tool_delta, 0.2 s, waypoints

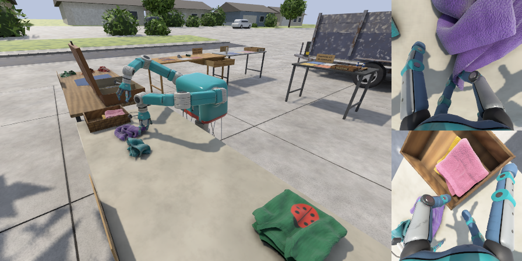R -553 472 1339, -30 93 -22, 77 37 52, 34, tips 0 -24 123, 92 0 112, 0 23 123, -97 0 108. L -346 602 1120, 0 100 0, -95 0 30, 0, tips 0 8 124, 76 0 122, 0 -6 127, -75 0 122. Base. Camera 640, 0 49 87, 100 1 0

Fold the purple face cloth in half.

R500500500500500500499t500500500i504500496m500500500r500500500 L491473493500500493500t500480488i500500500m500530479r499500499 B500500500
